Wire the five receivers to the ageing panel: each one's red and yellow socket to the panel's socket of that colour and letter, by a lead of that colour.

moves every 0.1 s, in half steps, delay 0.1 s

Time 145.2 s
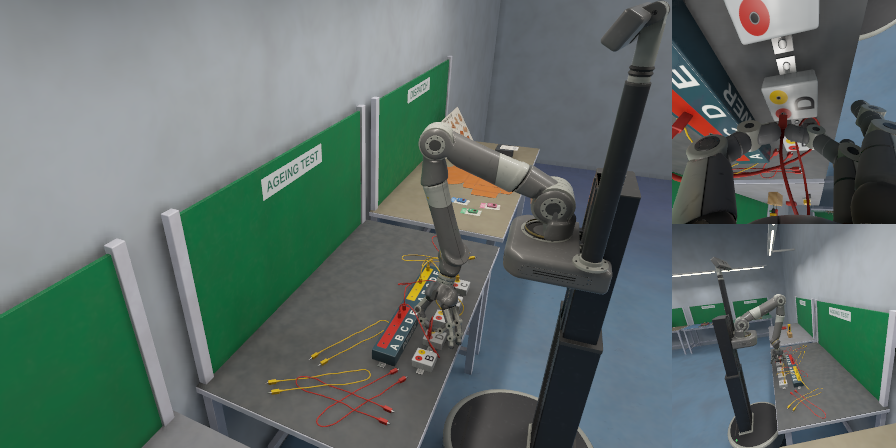C528 R573780568477594476575501433004t500484659i530594676m500511661r470594676e572618594

R497504497523500479500e488474379
R499504496521500479500
R499502498515500487500
hold
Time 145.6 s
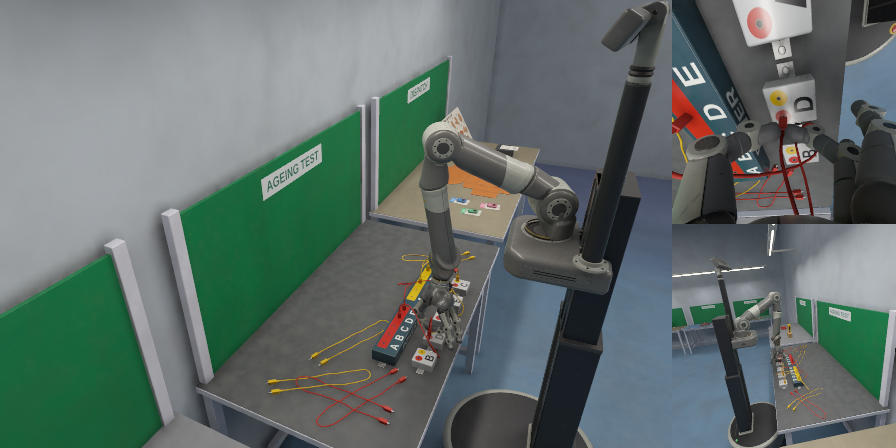C528 R573780568489599489575501433004t500484659i530594676m500511661r470594676e571614575

R502504501
hold
hold
R500506500t500519487m500473481e496506485
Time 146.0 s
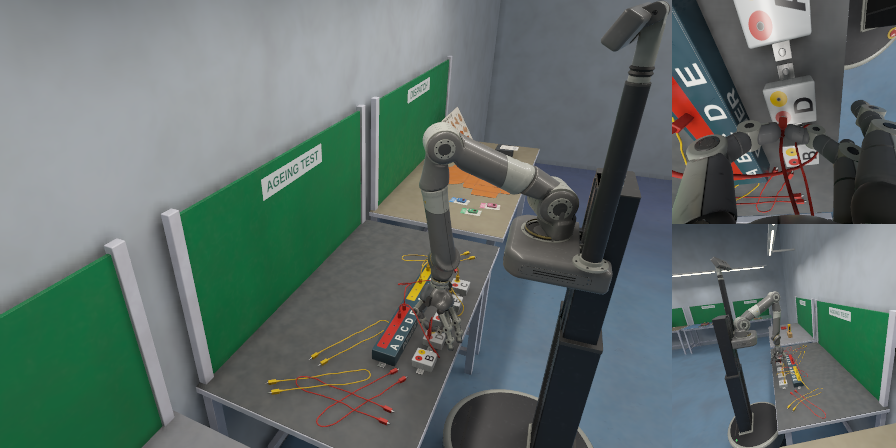C528 R573780568489599490575501433004t500484659i530594676m500511661r470594676e571614574

R500508500t500522485m500469476e494508479
R502510499t500522484m500468475
R502514499
R502516499e493516481
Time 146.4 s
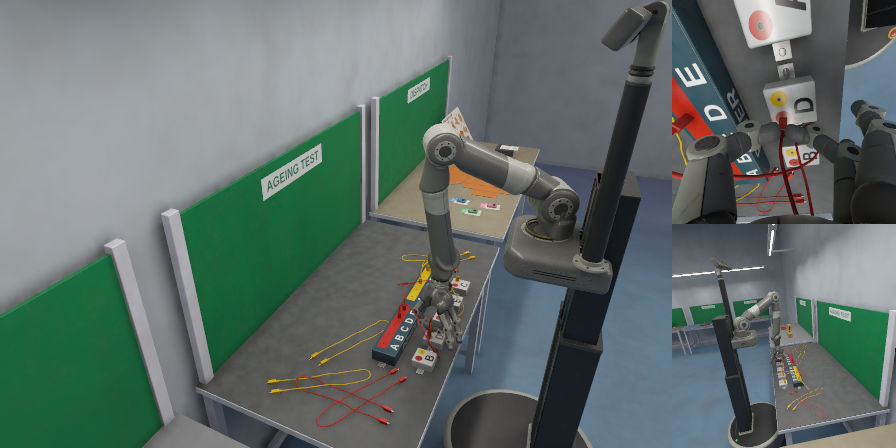C528 R573781568489599490575501433004t500484659i530594676m500511660r470594676e571614572

R502514499e493516477
R499512498e493514483
R499514498e492514486
hold
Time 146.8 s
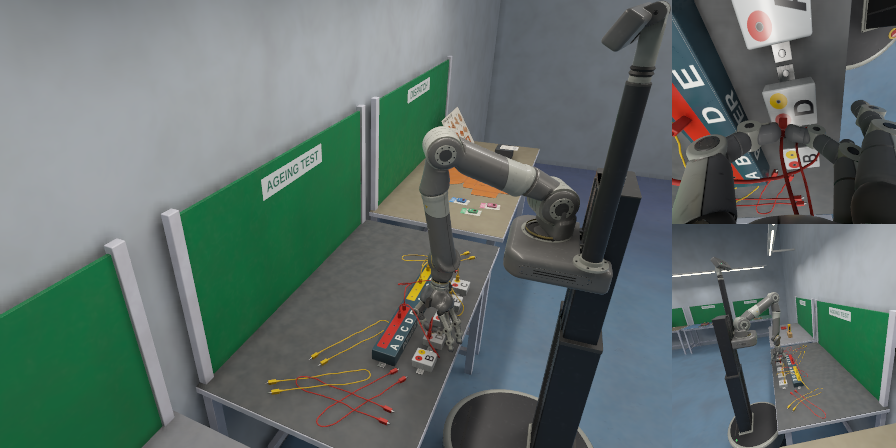C528 R573782568489599490575501433004t500484659i530594676m500512660r470594676e570615568

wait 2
R498510499
R498506499t500517489m500474482
R498502499t500506497m500490495
R498500499t500499500m500501500
R498498499t500498500m500502500
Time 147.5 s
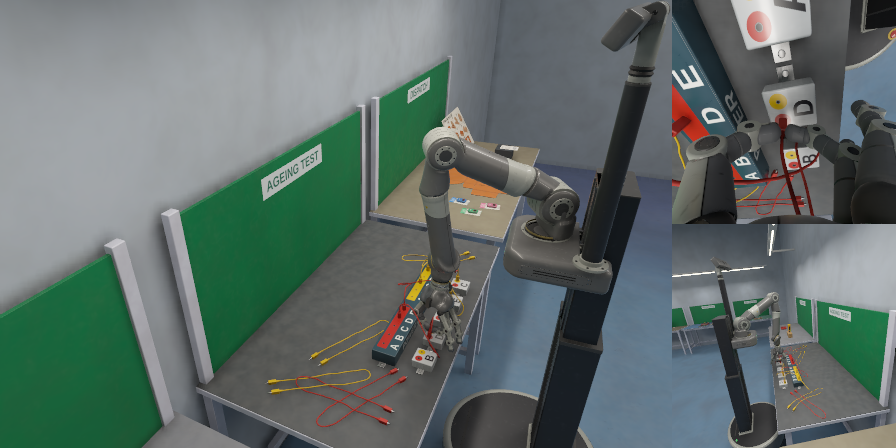C528 R573782568490599490575501433004t500484659i530594676m500511661r470594676e570615568

R498494499t500496500m500504500
R502480501t500495500m500505500
R503464503t500495500i500514493m500507500r500514493
R498440509t500497499i500517491r500520489
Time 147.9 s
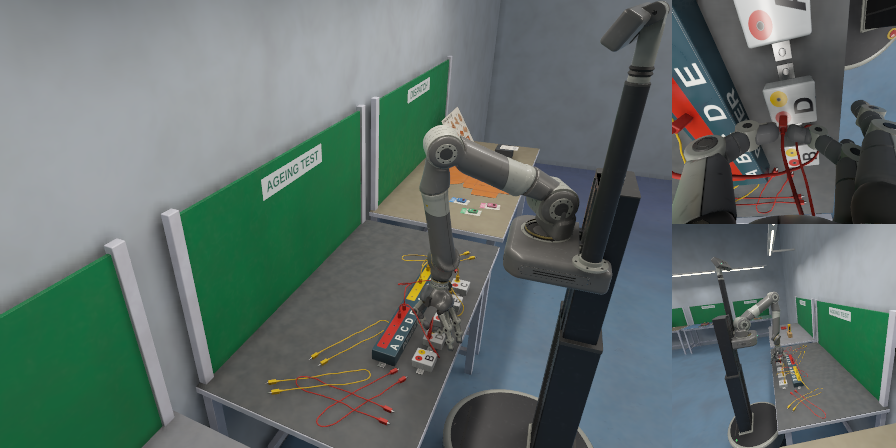C528 R573779568490599490575501433012t500480659i530595676m500515661r470595676e573611569

R492424515i500521488r500522486
R485424521i500518488r500516489
R478432525i500513490r500512491
R476436526i500508493r500508494
